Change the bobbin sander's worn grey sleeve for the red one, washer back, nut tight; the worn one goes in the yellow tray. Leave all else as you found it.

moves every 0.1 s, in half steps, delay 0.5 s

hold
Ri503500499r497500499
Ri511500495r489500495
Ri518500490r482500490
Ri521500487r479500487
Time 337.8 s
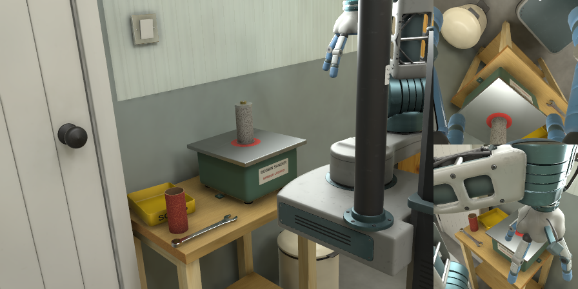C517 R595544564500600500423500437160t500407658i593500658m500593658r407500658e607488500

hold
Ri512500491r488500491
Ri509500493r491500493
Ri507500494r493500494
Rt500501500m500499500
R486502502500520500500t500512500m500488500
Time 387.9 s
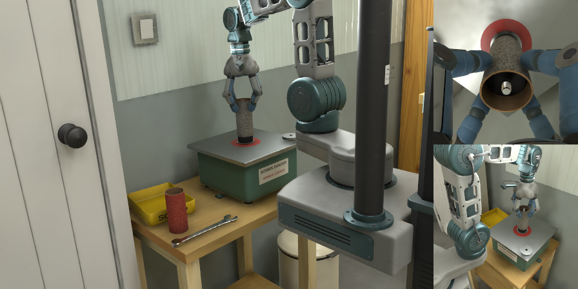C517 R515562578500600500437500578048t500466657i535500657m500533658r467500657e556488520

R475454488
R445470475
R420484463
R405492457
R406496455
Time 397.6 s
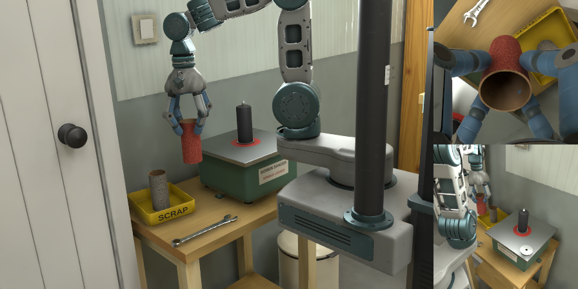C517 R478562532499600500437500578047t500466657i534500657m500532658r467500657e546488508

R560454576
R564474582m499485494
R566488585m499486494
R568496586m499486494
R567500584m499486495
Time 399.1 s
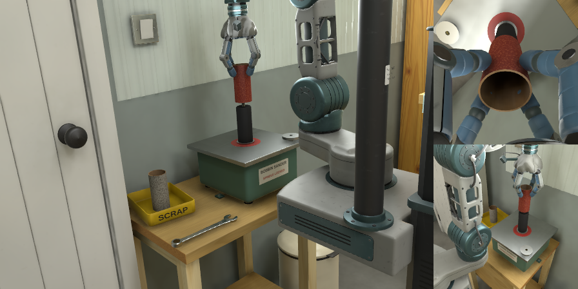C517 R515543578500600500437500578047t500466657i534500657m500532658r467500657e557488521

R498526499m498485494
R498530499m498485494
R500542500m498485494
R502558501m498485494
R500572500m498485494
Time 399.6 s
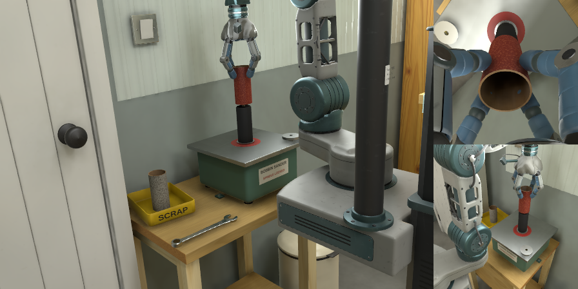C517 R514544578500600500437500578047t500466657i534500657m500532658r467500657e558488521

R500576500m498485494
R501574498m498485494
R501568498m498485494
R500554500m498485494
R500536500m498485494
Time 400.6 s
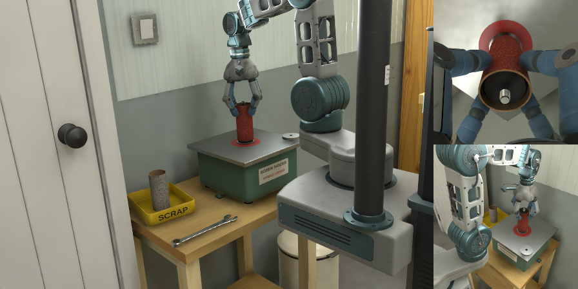C517 R514574578500600500437500578047t500466657i534500657m500531658r467500657e556488524

Rt500504499i494500498m499492497r506500498
Rt500499500i499500500m500500499r501500500
Rt500498500i502500500m500502500r498500500
Rt500496500i504500500m500504500r496500500
Rt500493500i508500500m500510500r492500500
Rm500510500
Rt500497500i504500500m500506500
hold
R499486502
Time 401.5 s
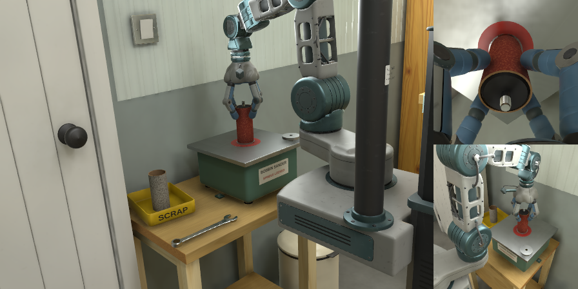C517 R514575578500600500437500578054t500462657i537500657m500535658r464500657e556488524

R500460500
R507436499
R521422498
R546432497
R577460491
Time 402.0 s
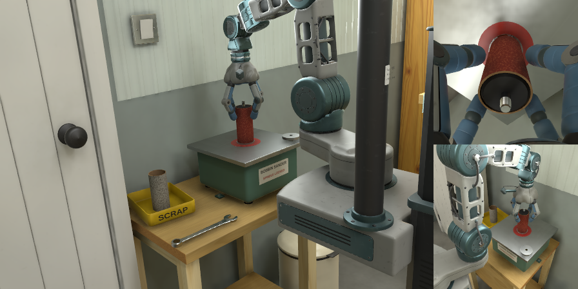C517 R514573578500600500437500578066t500458657i542500658m500543658r458500657e556488523

R594496488
R593528490e555504472
R583552492
R575566490
R565576492
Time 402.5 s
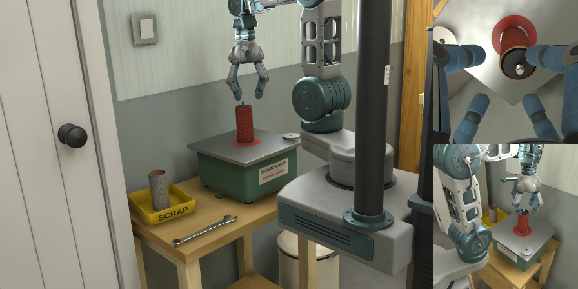C517 R526558577500600500437499578066t500458657i542500658m500543658r458500657e564488517

R553584494
R539582496
R519570498
R505548498
R500522500
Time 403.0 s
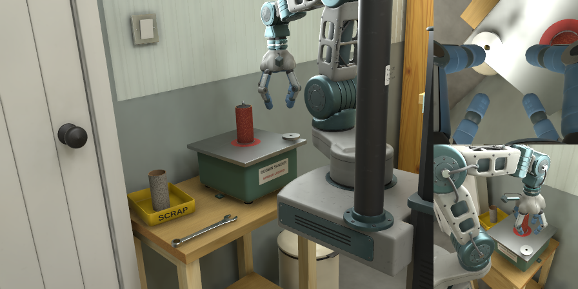C517 R545572575500600500437500578066t500458657i542500658m500543658r458500657e575489511

hold
hold
hold
hold
R500514500
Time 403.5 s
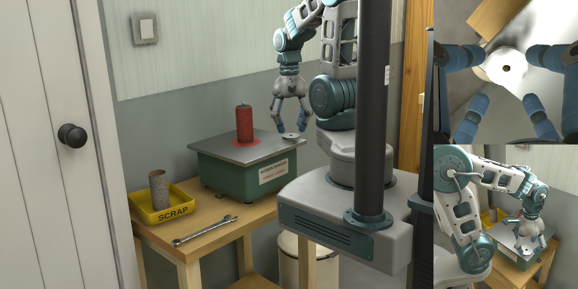C517 R551588574500600500437500578066t500458657i542500658m500543658r458500657e574488515

R500528500
R500532500
R500528500
R500518500
hold
hold
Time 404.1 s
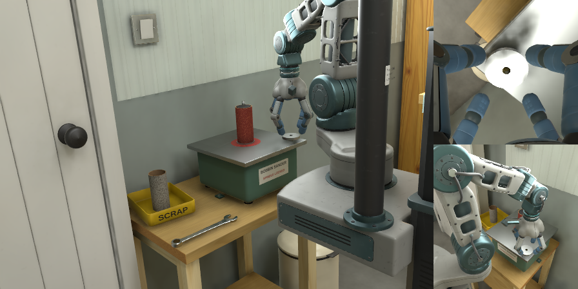C517 R551591574500600500437500578066t500458657i542500658m500543658r458500657e574488517

hold
Rt500504500i495500500m500495500r504500500
hold
Rt500504500i495500500m500495500r504500500
Rt500504500i495500500m500495500r504500500
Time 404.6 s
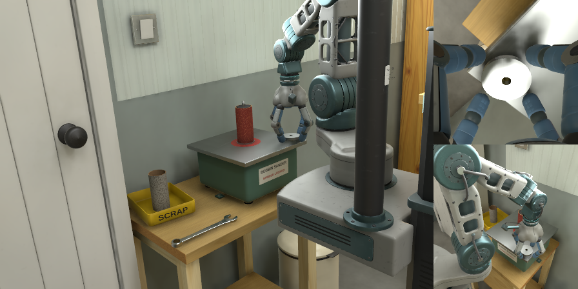C517 R551595574500600500437500578066t500458657i542500658m500543658r458500657e573488519

Rt500504500i495500500m500495500r504500500
Rt500504500i495500500m500495500r504500500
Rt500501500i497500499m500497499r502500500
Rt500505498i491500496m500491496r508500497
Rt500509496i485500494m500485494r514500495
Rt500510496i484500494m500484494r516500494
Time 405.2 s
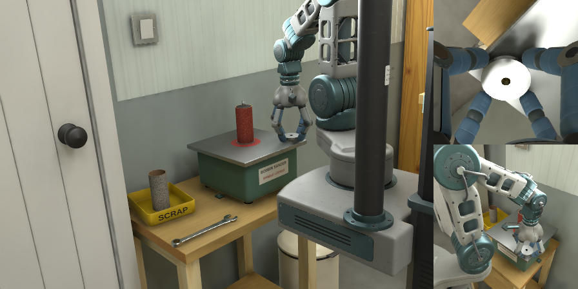C517 R551595574500600500437500578054t500463657i536500658m500537658r463500657e573488519

R500496500t500509497i485500495r515500495
R500486500
R498470499
R497452501
R486434502
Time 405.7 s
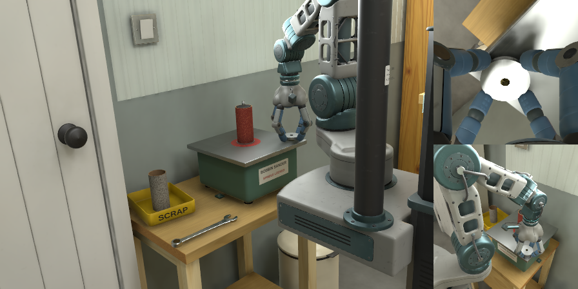C517 R551595574500600500437500578051t500465656i534500657m500535657r464500657e573488519

R465420504
R447414506
R439414507
R435420508
R426430508
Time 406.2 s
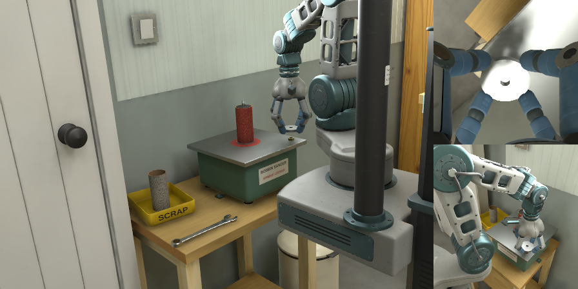C517 R548582574500600500437500578051t500465657i534500657m500535657r464500657e574489514

R414448511
R404470513
R414494511
R440512506
R470514504
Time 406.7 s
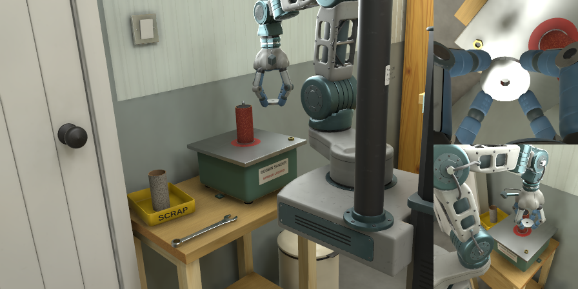C517 R533563576500600500437500578051t500465657i534500657m500535657r464500657e569488514

R488508501
hold
hold
hold
R500506500
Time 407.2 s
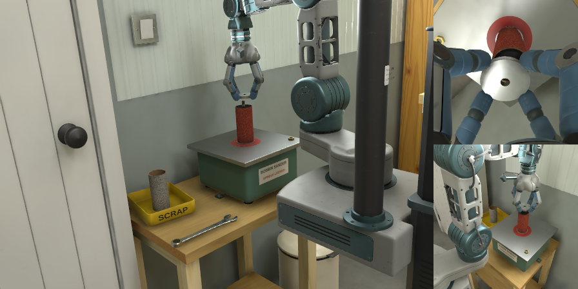C517 R515561578501600500437500578051t500465657i534500657m500535657r464500657e558488521

R499512497
R499516497
R500518500
R500520500
R500520500
